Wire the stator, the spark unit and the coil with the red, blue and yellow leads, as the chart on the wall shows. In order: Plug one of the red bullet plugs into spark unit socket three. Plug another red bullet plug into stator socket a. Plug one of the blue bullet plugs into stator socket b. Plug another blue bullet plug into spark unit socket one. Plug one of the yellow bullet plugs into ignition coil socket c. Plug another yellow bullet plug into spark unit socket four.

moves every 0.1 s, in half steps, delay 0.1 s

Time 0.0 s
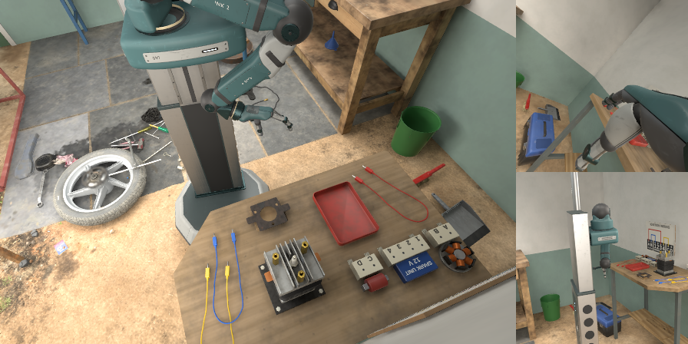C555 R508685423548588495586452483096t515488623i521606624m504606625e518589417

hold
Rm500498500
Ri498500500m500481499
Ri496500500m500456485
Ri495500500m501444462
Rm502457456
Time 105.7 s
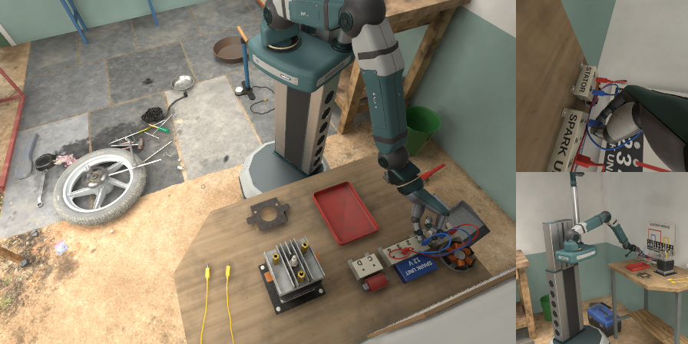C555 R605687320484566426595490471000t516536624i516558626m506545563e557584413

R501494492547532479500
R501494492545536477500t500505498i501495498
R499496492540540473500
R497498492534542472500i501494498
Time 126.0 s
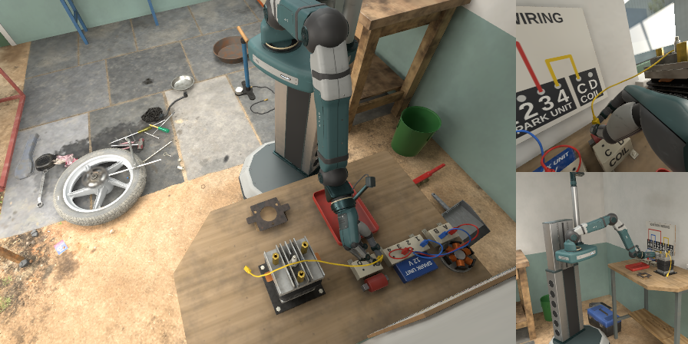C555 R568680307569547445446484418000t517536624i516557625m506545562e535586403

R446386501500508500500
R402372504500516500500
R348366508500524500500t502511497i502490497m500500501
R304364509500532500500t501513496i502487496
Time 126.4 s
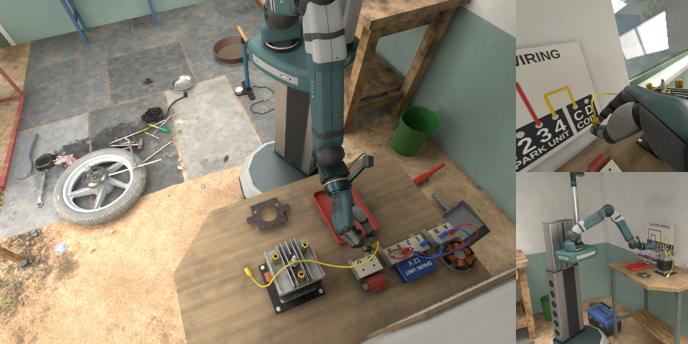C555 R556656307565547441440483421000t517536624i516557625m506545562e528567411

R278368510502536500500t502515494i503485494
R270368511502538500500t502517494i503482493
R300366509500534500500t502520492i503481491
R342364506500526502500t502522491i503479490
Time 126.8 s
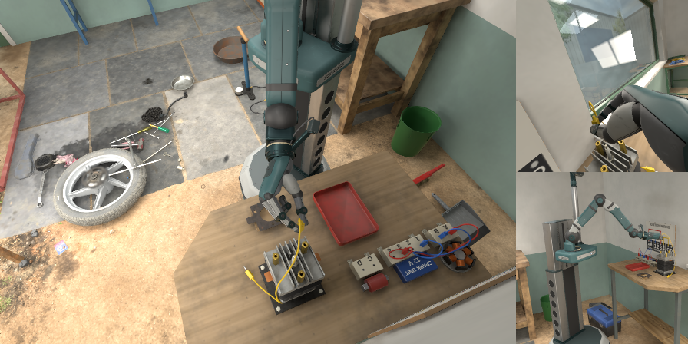C555 R516630308551547428424484437000t517537624i516557625m506545563e511547428

R394364505502518502500i504479491
R438366504502510500500t503522491i504480491
R468378504t503519493i500482493
R484394505500502500500t504512496i501489496m500500499
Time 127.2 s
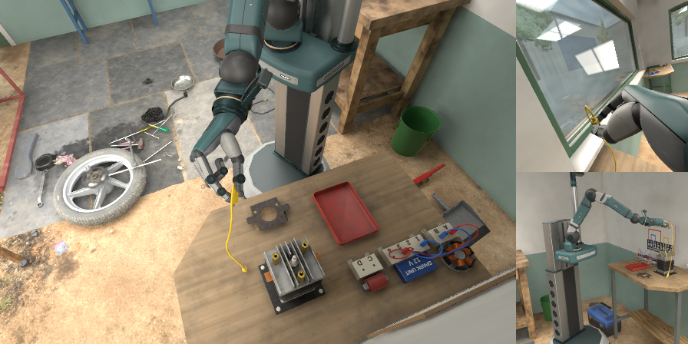C555 R486597309538548421415485450000t515537624i517557625m506545563e507538442

R490424505500502500500t503509497i501492497
R492452507
R492478507
R490494505500502502500t501509497
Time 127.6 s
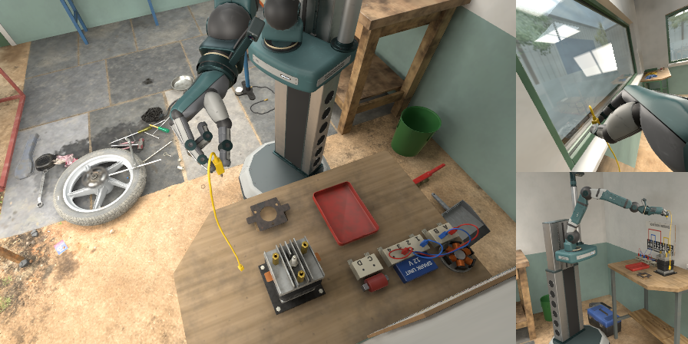C555 R484580310536548420414485452000t517537624i516558625m506545562e508534449

R490500505
R492500507
R494500506
R492502507502502502500
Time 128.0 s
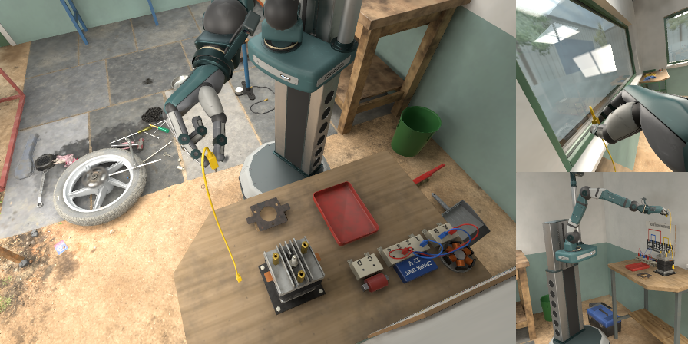C555 R482579311535549420414484452000t517537624i516558625m506545562e508534450

R492516507
R494534506
R501564510
R513590515500498502500
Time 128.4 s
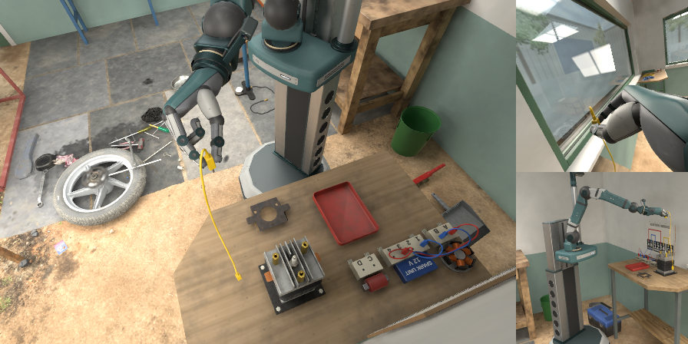C555 R480583313534550420413484453000t517537624i516558625m506545562e507534450

R535606522502494502500
R556610528502492502500
R574602533500488500500
R586594535500486500500
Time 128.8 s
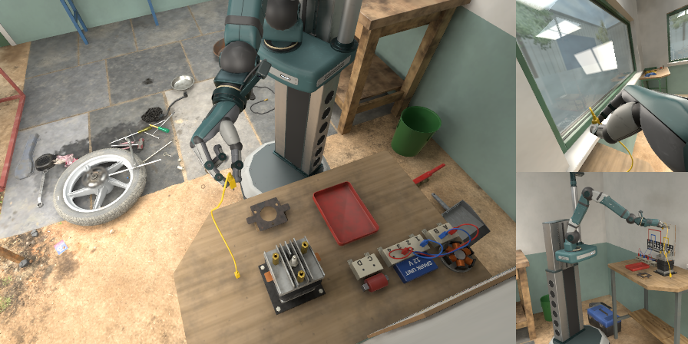C555 R487605317537551422415483449000t517537624i516558625m506545562e508536445

R592590530502484502500t500509497i502490497
R594590522502484502500
R593590514502482500500
R595590508500482500500
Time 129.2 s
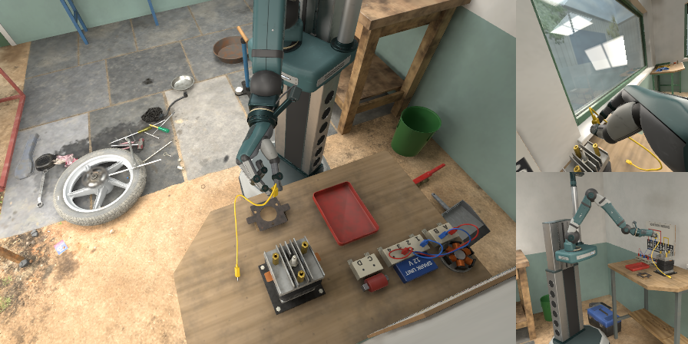C555 R507625324545551427422483440000t517537624i516558625m506545562e511539438

R594590502500482502500
R594588496502482502500t501510497i501489496m500500501
R595588488502482500500t501509497i501490496
R597588482500482500500t501511496i502488495
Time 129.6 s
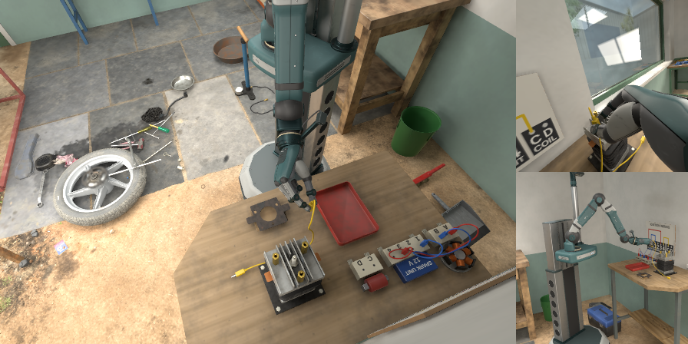C555 R524643325552552433430482431000t517537624i516558625m506545562e517549425

R597590476500482500500t501514495i502486495
R592586470500484500500t502517494i503484494
R584578463500486500500t502519493i503482493
R576570459500488500500t503521492i504480492
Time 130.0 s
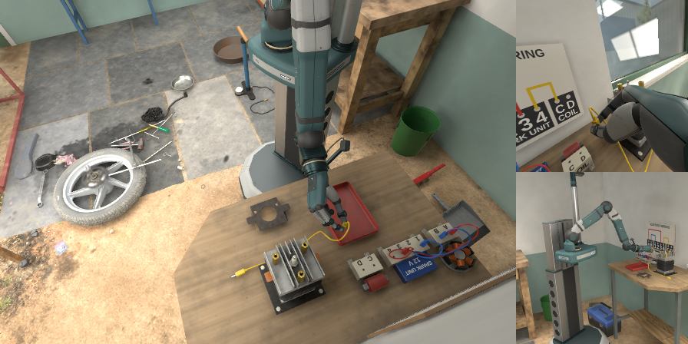C555 R548665320561553441440482422000t516536624i516557625m507545563e526565412

R565558458500490500500i504479490
R555548458500492500500t502521491i502478490
R542538463500494500500t504520492
R532528470
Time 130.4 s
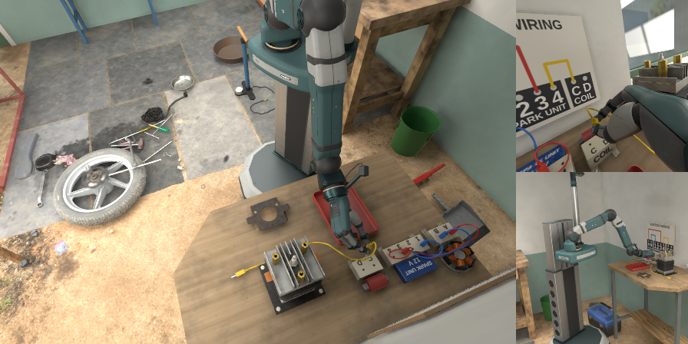C555 R563679312566553446447482417000t515537624i517557625m507545563e533581404

R521518481500498500500
R509508489t505519493i502482493
R502502496t504512496i500489496m500500499
R500500498t504509497i499491497
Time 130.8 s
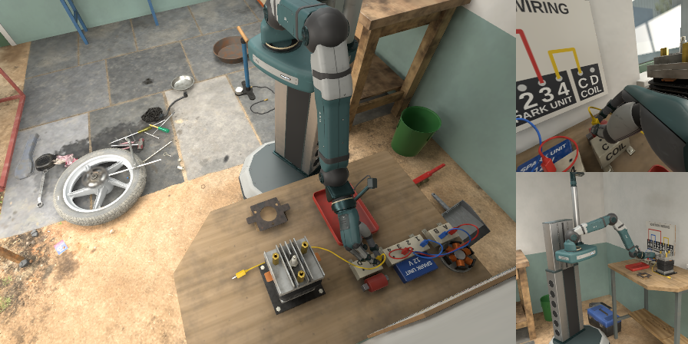C555 R569684307567553448449482416000t515537624i518557625m507545563e536588403

hold
hold
hold
hold
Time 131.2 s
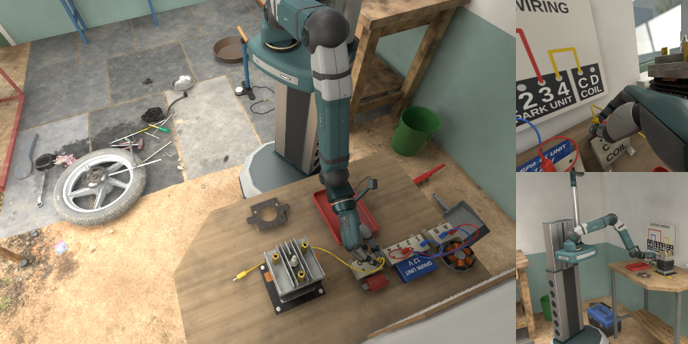C555 R569684307567553448449482416000t518537624i516558625m507545562e536588402

R500498500
hold
hold
Rt500509497
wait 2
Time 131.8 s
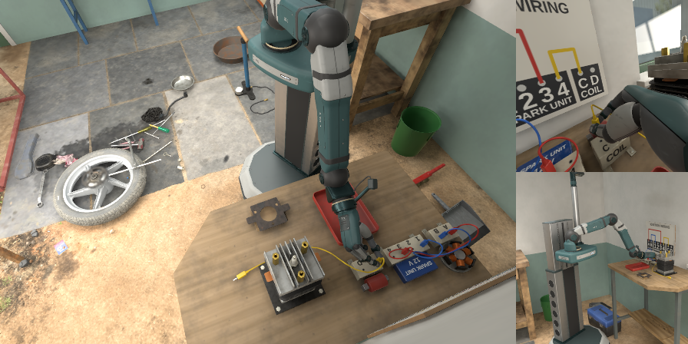C555 R569684307567553448449482416000t518537624i516558626m507545562e536588402

R498504502492500501500
R498508504486498503500
R500512502490498503500
R500510502
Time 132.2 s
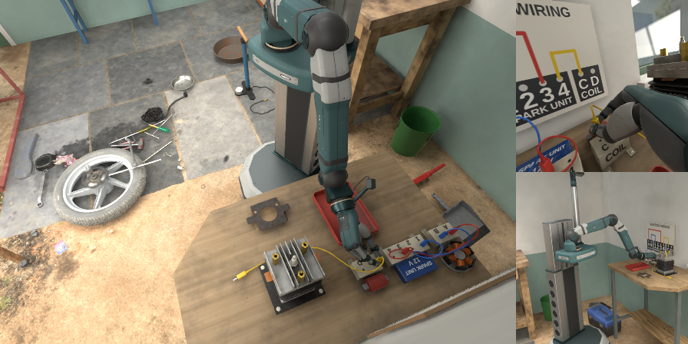C555 R568685307567551446449477417000t518536624i516558626m507545562e536590402

R500508502498500500500
R500510500
R500510500
R500506500
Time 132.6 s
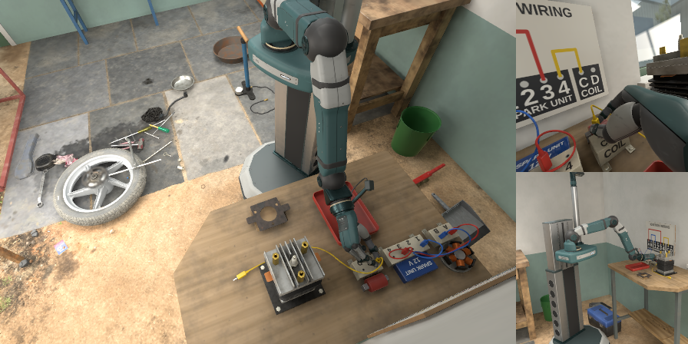C555 R569687307567550445450475417000t518536624i516558626m507545562e536593401

Rt499509497
R498502500
hold
R500502500
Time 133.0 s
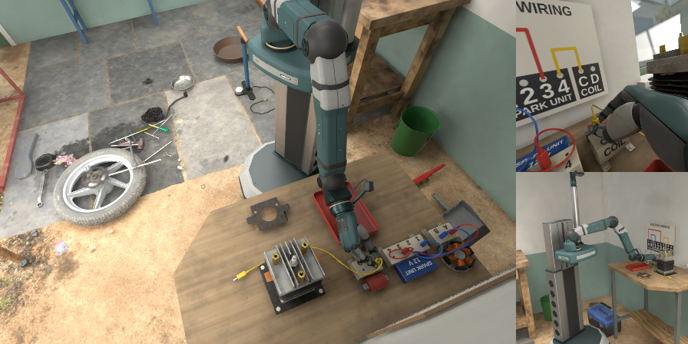C555 R568687307567550445450475417000t518536624i516558626m507545562e536593401

R500502500500500502500t499511496i502488495m500500501
R502500498507496514500t499512496i502487495
R502498498514494525500
R504496498516490533500t499509497i502490497
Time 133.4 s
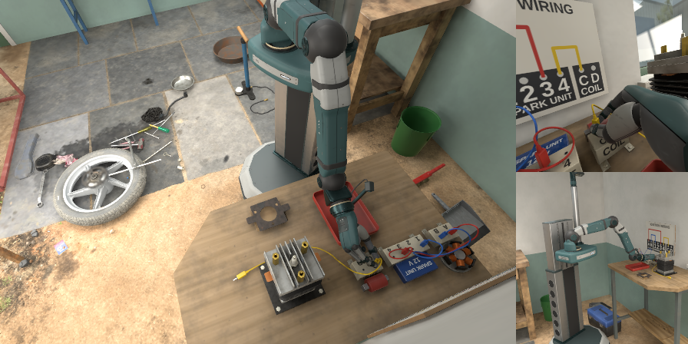C555 R569688307565554447452475416000t518536624i516557625m507545563e536592401

R504494496518486537500t498505499i501495499
R504494496517482541500t498504499
R504494496515478545500m500500501
R504494496513474547500m500499502
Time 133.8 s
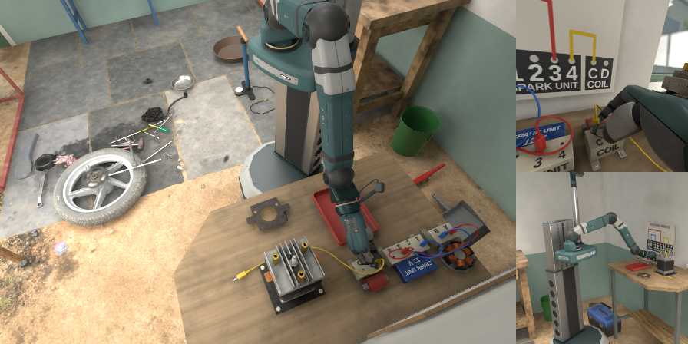C555 R569688307551576460468474409001t517536624i516558626m507545563e536585404

R506496496509472548500
R506498496505470546500
R504500496503470542500m500500501
R504500498500472536500
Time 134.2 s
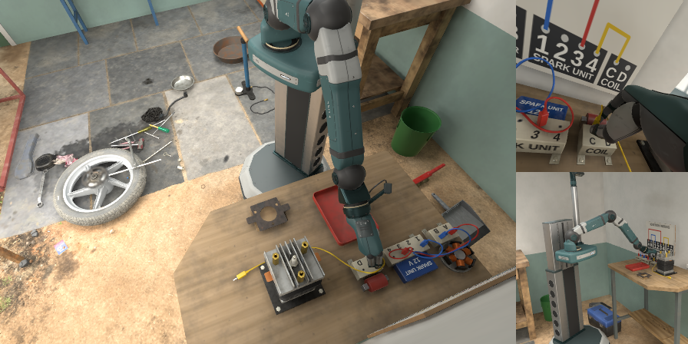C555 R569687306528593475497474403000t517536624i516558626m507544565e536582405

R504500500498476528500
R502502500497486516500t499506499i501493498
hold
Rt499507498i501492497
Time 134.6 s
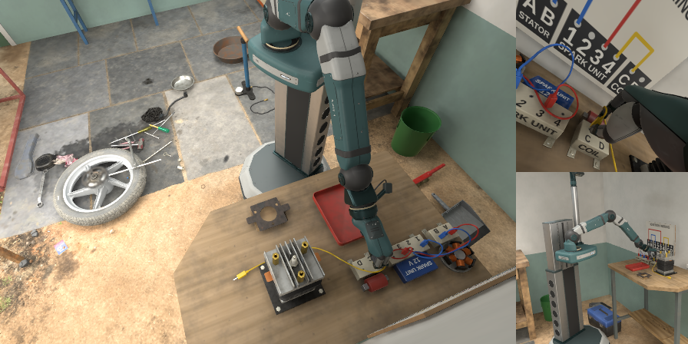C555 R569687306512597477518475405000t517536624i516558626m507544565e537582405

Rt499508497i501490497m500500499
Rt500512496i502486495
R498502498504502498500t501521492i504478491
R498502498508504497500t503531486i507469484
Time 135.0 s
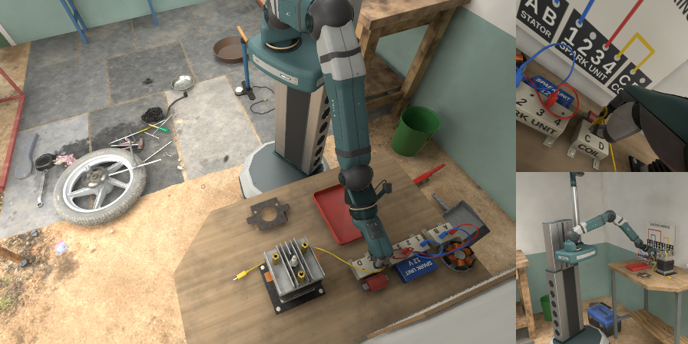C555 R569687306511597477520475405000t516537624i516558626m507544565e537582405

R498504498t503531485m500500499
R500508498t502528487i506472486m500501499
R500512500t503530485i507469483
R498514500
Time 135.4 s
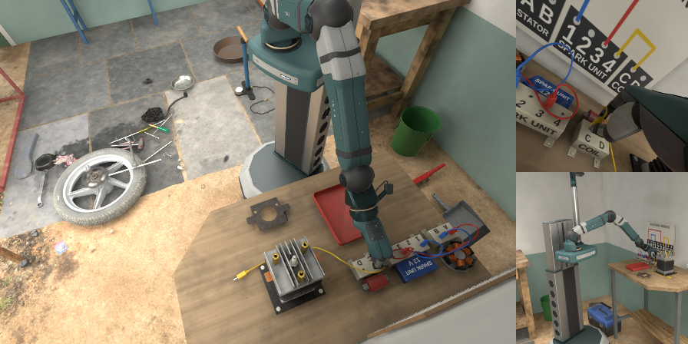C555 R569688306512597480518478404000t517538624i516557626m507545564e537582405

R498518500m500500499
R498516502
R498518502
R500522500
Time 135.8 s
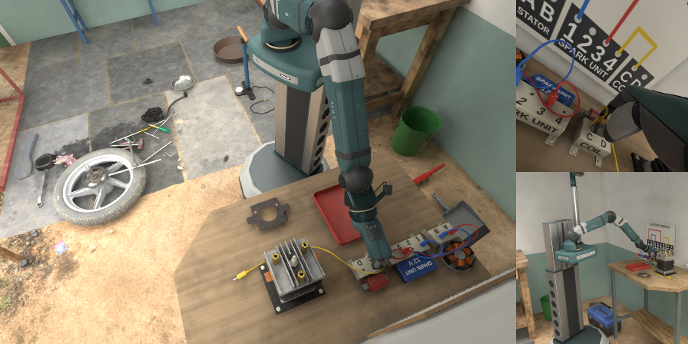C555 R569689306512597480518478404000t517539624i516558626m507545563e537583405

hold
hold
R500510500t502528487i506468484
R500500498t501521491i505475489m500500502
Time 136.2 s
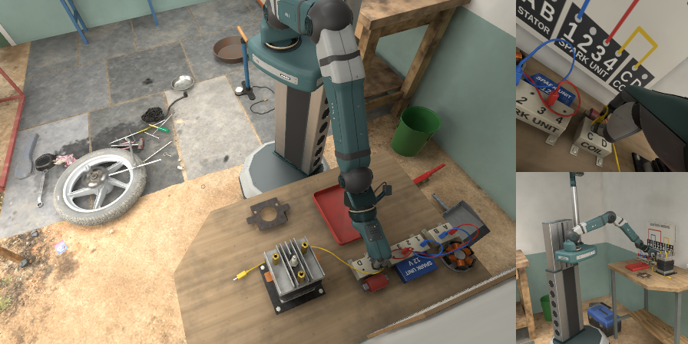C555 R569689306512597480518478404000t517539623i516558626m507545563e537583404

R500498496t500506497i502490496m500499505
R500496498t499496500i500502499m500497508
R500486500t499495501i500503500m499499509
R500474500t498495501i499503500
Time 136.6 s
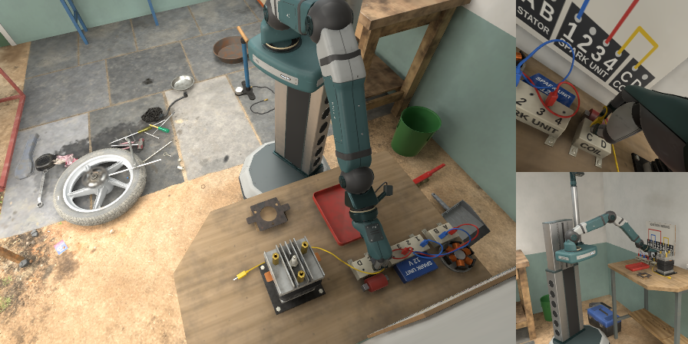C555 R569689306512597480518479404000t516537624i516558625m507544566e537583405

R500470500i499502500
R500476502t499499500m500500502
R500486500m500500501
Rt500501500
